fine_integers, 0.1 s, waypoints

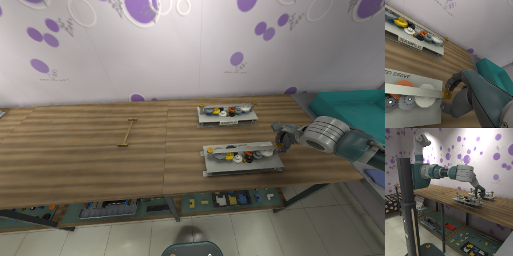R 437 -389 110, -1 0 -100, 92 -39 -1, 34, tips 15 21 124, 24 70 125, 6 71 125, -10 41 66, -21 39 59. Base. Camera 129 -12 589, 67 -5 -74, -7 -100 0
43740,-38907,10992,-26117,-17357,53,3445,1493,2147,12401,2357,7048,12506,631,7134,12496,-986,4068,6552,-2136,3889,5935,0,0,0

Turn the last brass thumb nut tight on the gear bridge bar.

43774,-39013,11062,-20850,-23420,-91,3163,1494,2125,12401,2358,7160,12530,643,7205,12495,-986,4068,6652,-2136,3889,6035,22,-13,-2
